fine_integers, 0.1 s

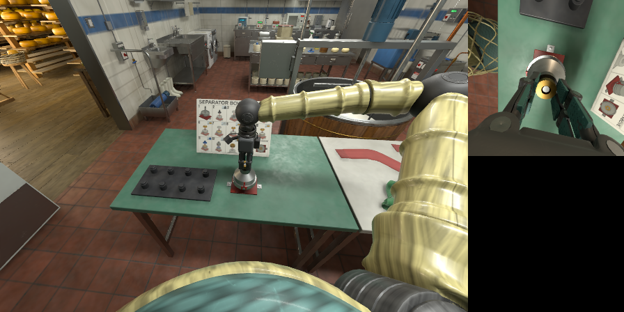R 597 -210 158, -1 -1 -100, 89 -46 0, 32. Head -16 42. Camera 130 -25 653, 71 -20 -68, -28 -96 0
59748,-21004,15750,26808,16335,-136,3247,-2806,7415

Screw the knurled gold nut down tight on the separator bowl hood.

59773,-20752,15729,29821,9895,-141,2286,-2800,7415
